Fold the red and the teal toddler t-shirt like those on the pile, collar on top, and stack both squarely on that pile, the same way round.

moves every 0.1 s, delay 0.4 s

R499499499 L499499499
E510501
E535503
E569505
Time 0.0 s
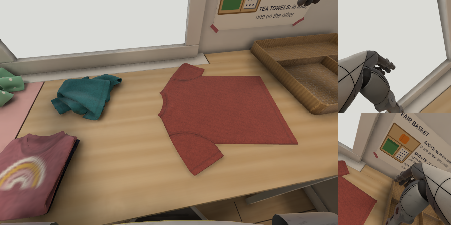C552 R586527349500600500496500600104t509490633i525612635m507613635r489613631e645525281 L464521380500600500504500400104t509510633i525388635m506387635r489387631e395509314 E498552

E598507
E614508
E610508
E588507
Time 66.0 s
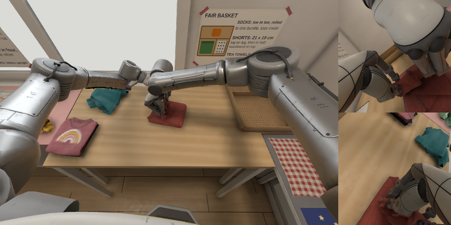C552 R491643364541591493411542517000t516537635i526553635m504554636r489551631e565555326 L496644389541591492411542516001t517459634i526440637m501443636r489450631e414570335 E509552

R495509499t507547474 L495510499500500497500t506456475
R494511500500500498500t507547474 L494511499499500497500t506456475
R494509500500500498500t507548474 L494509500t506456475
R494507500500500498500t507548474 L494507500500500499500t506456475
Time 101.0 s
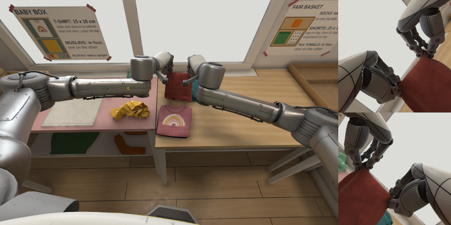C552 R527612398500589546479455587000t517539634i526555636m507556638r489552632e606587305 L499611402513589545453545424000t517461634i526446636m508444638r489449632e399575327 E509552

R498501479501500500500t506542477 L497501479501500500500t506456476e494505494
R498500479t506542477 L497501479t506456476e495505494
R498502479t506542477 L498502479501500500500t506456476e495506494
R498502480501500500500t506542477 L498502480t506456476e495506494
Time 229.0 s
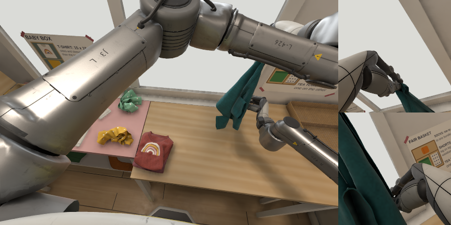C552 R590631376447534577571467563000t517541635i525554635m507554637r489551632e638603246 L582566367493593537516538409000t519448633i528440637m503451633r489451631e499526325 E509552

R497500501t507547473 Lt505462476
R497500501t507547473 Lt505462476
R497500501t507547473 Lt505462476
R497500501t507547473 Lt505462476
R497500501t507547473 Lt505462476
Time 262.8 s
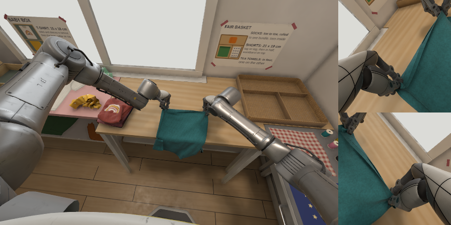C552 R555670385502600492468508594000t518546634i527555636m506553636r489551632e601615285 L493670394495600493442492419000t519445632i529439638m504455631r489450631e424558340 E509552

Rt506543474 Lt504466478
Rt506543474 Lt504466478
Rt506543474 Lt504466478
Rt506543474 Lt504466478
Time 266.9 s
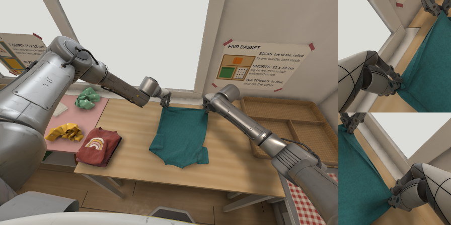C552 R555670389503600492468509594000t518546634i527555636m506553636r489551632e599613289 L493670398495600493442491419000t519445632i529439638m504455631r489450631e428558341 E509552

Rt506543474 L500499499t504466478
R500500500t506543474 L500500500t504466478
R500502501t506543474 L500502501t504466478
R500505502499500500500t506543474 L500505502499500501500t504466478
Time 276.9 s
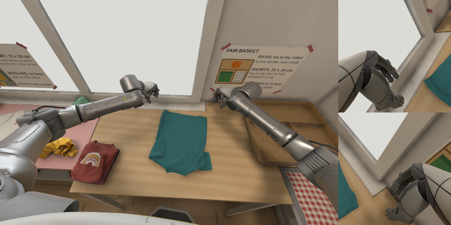C552 R571659394497600509465491593040t514523634i525579635m507579635r489579631e614607284 L476658401504600508451509414040t514477634i524421635m507421635r489421631e399599313 E509552

hold
hold
hold
R500498499e500502503 Le501502503
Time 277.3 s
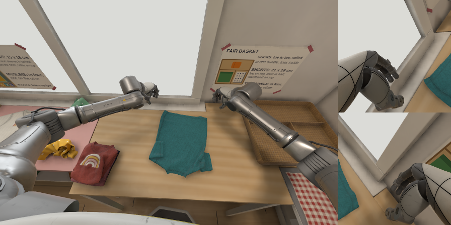C552 R571659393497600509465491593040t514523634i525579635m507579635r489579631e614608283 L476659401504600508452509413040t514477634i524421635m507421635r489421631e398600312 E509552

Re501505503 L500498498e500504503
Re502507504 Le499506504
Re502508504 Le499506505
Re503510505 Le498508505
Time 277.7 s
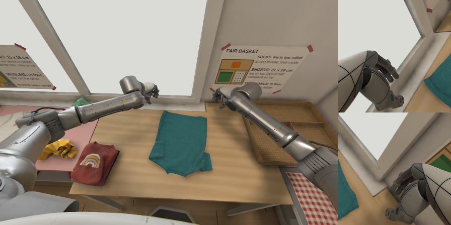C552 R571659394497600509465491593040t514523634i525579635m507579635r489579631e614608284 L476659401504600508452509413040t514477634i524421635m507421635r489421631e398600312 E509552

Re504510505 Le498509506
Re504511505 Le498509506
Re503511506 Le498509506
Re503511506 Le498510506
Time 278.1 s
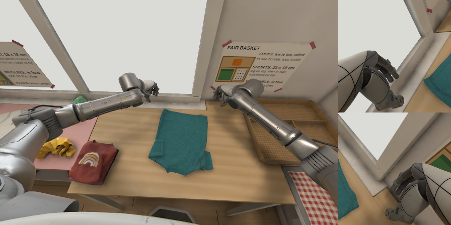C552 R571654394497600509465491593040t514523634i525579635m507579635r489579631e615606284 L476654401504600508452509413040t514477634i524421635m507421635r489421631e397598313 E509552

Re503511506 Le499510506
Re503511506 Le499509506
Re502510506 Le499508505
Re501509505 Le500508505
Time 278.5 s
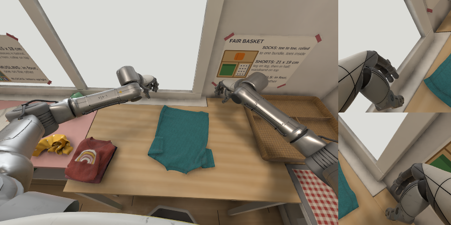C552 R571645394497600509465491593040t514523634i525579635m507579635r489579631e618602285 L476645401504600508452509413040t514477634i524421635m507421635r489421631e395593315 E509552

Re501508505 L500499499e501507504
Re500506504 Le501506504
Re500504504 Le501504503
R499500499
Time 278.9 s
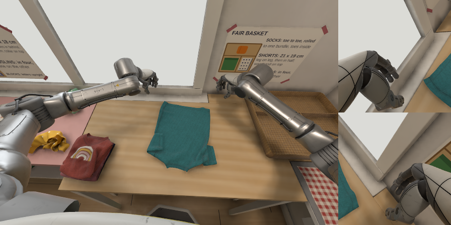C552 R571636394497600509465491593040t514523634i525579635m507579635r489579631e620599287 L476637401504600508452509413040t514477634i524421635m507421635r489421631e393589316 E509552

hold
hold
hold
R494499497500498500500t500498500i500501500m500501500r500502500 L500500494500503500500
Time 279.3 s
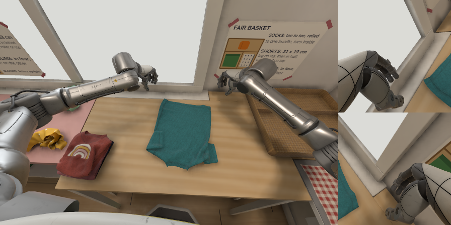C552 R571631394497600509465491593040t514523634i525579635m507579635r489579631e621597287 L476631401504600508452509413040t514477634i524421635m507421635r489421631e392586317 E509552

R487499496500495500500 L501500488500506500500
R479499495500491500500r500501500 L501499481500509501500
R472500495500488500500m500501500 L500499475499513501500
R467500495499486500500 L501500471498515501500
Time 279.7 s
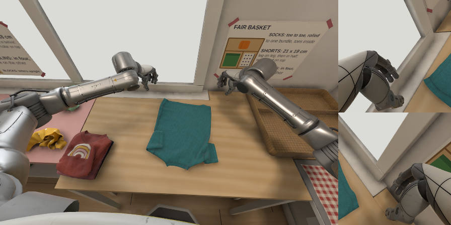C552 R570631394497600509464491593040t514523634i525579635m507579635r489579631e620597288 L476631400504600508451509413040t514477634i524421635m507421635r489421631e392586318 E509552

R464501495499485500500 L502501469498516501500
R464502495500485500500 L503501467499516501500
R464502496500486500500 L504500467499516501500
R464502497499486500500 L505500466498517501500
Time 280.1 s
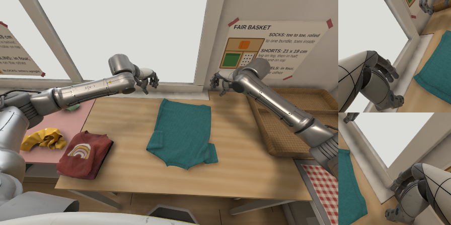C552 R560632392496600508451491587043t514521634i525580635m507580635r489581631e619596290 L476631392504600507438508422040t514477634i524421635m507421635r489421631e388584315 E509552

R464502498499485500500 L505501466498517501500
R464502499499485500500 L505502466498516501500
R464503500500485500500 L506502465498516501500
R462504501500486500500 L507503461499516501500
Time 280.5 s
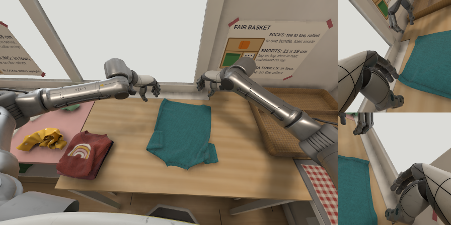C552 R544633390495600506433492574043t514521634i525580635m507580635r489581631e613595296 L478632378504600505421506440040t514477634i524421635m507421635r489421631e382580312 E509552

R458505502500487500500 L509504457499516501500
R456506503500487500500 L510506455499515501500
R457508503500486500500 L510507456499515501500
R460510503500486500500 L510509459499515501500
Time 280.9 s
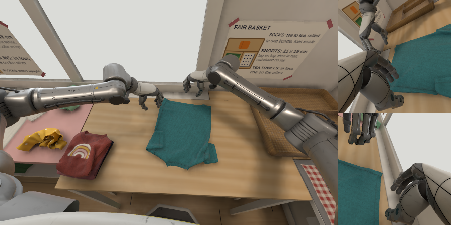C552 R528635390495600504418494556043t514521634i525580635m507580635r489581631e604592303 L480633363503600502408503461040t514477634i524421635m507421635r489421631e379576311 E509552

R466511503500487500500 L510511464499515501500
R476512502500489500500 L508512473499513501500
R484513501501491500500 L506512482499510501500
R491515500 L505515489499506501500
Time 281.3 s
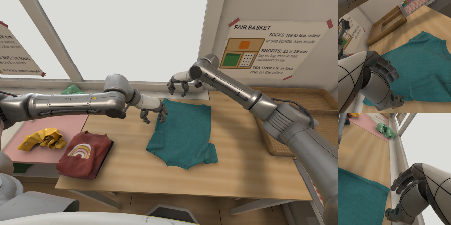C552 R509638392495600502408494538043t514521634i525580635m507580635r489581631e589590312 L485636344502600501402502483040t514477634i524421635m507421635r489421631e378576309 E509552

R495516500500499500500 L504516493
R498514500 L502514496
R499509499 L501510497
R500504498 L501505498
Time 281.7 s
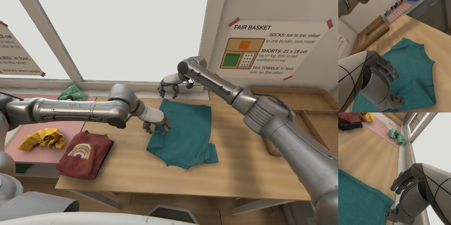C552 R499644393495600501403495523043t514521634i525580635m507580635r489581631e575588316 L488642334500600500400500500040t514477634i524421635m507421635r489421631e380578310 E509552

L501501499
hold
R502499499
hold
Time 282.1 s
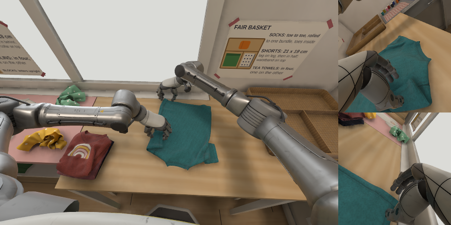C552 R497650393495600500403495523043t514521634i525580635m507580635r489581631e570590316 L488648333500600500400500501040t514477634i524421635m507421635r489421631e381582309 E509552

R500501499 L501503499
R499505499 L502507499500499499500
R499509499 L502510498500499497500
R499510499 L502513498501499497500
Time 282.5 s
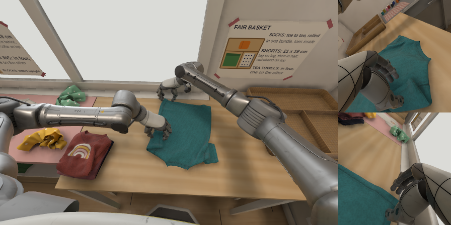C552 R497650394495600501403495523043t514521634i525580635m507580635r489581631e570590316 L488648333500600500400500501040t514477634i524421635m507421635r489421631e381583309 E509552

R499510499 L502513498501499497500
R500509498 L501511498
R500507498 L501507499500500499500
R501505499 L501506499
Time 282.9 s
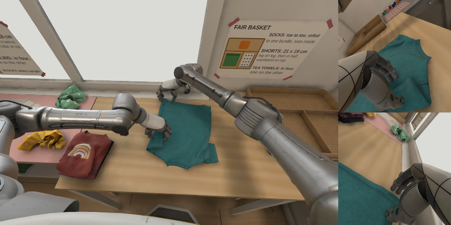C552 R497654394495600501403495523043t514521634i525580635m507580635r489581631e568591316 L489652333503600500400503500040t514477634i524421635m507421635r489421631e381585308 E509552

R501502499t500500501
R501503498 L501501499
hold
hold
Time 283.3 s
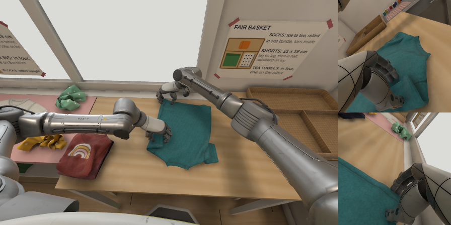C552 R496658394495600501403495523043t514521633i525580635m507580635r489581631e566592315 L489656333505600500400505499040t514477634i524421635m507421635r489421631e381588306 E509552

hold
hold
R502503498t500502500i500499500m500498500r500499500 L499500499500500498500t500498500m500502500r500501500
R503503498t501505500i500496500m500495500r500495500 L498501499500500496500t501495500i500504500m500505500r500505500
R504503498m500495500 L498501499t501495500m500505500
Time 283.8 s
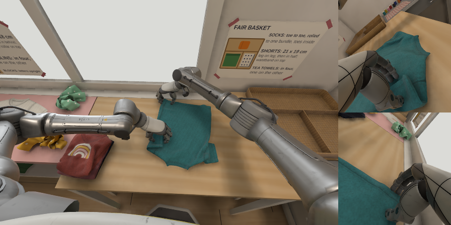C552 R496658394496600501403495523043t514521634i525580635m507580635r489581631e565592316 L489657333505600500400505499040t514477634i524421635m507421635r489421631e381589306 E509552

Rt501505500i500496500m500495500r500495500 L499500499t501495500m500505500r500505500
R503503498t501504500i500496500m500495500r500496500 L499501499t501496500i500504500m500505500r500505500
Rt501504500i500496500m500495500r500496500 L499501499t501496500m500505500
R502503498t501504500i500496500m500495500r500496500 L499500499t501496500i500504500m500505500r500505500
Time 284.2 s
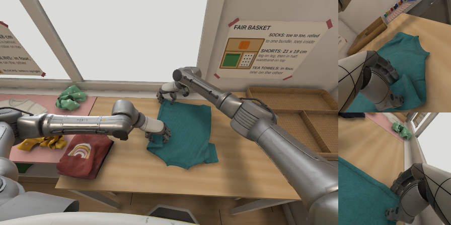C552 R497658394496600501403496523038t514523634i525577635m507577635r489578631e565592316 L488657333508600500400508499035t514475634i524423635m507424635r489424631e380589305 E509552

R502502498t501504500i500496500m500495500r500496500 L499500499t501496500i500504500m500505500r500505500
R502502497t501504500i500496500m500495500r500496500 L498501499t501496500m500505500r500505500
R502503497t501505500i500496500m500494500r500496500 L498500499t501495500i500504500m500505500r500505500
R502503497i500496500m500494500r500496500 L498500499i500504500m500505500r500505500
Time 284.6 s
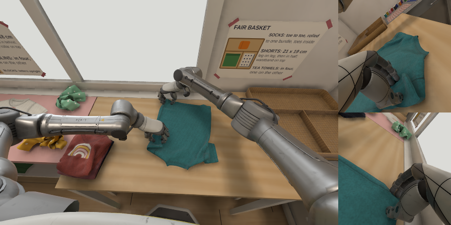C552 R497658394496600501403496523029t515526634i525572635m507571636r489572631e566592316 L488657333509600500400509499025t515470634i524428635m506430635r489430631e379588305 E509552

R502502497t501505500i500496500m500494500r500496500 Lt501496500i500504500m500506500r500505500
R502502498t501505500i500496500m500494499r500495500 L499500499t501495500i500504500m500506499r500505500
R502502498t501505500i500496500m500494499r500495500 L499500499i500504500m500506499r500505500
R502502498t501505500i500496500m500495500r500495500 L498500499t501495500i500504500m500506500r500505500
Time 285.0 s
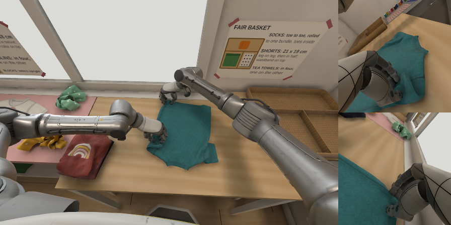C552 R498658394496600501403495523020t515529634i525568635m507564636r489567631e567592315 L486657333509600500400509499015t516465634i524432635m506436636r489436631e378588304 E509552

R502502497t501505500i500495500m500495500r500495500 Lt501495500i500504500r500505500
R503502497t501505500i500495500m500495500r500495500 L499500499t501495500i500505500m500506499r500505500
Rt501505500i500495500m500495500r500495500 L498500499t501494500i500505500m500506499r500504500
Rt501506500i500495500r500495500 Lt501493500i500506500
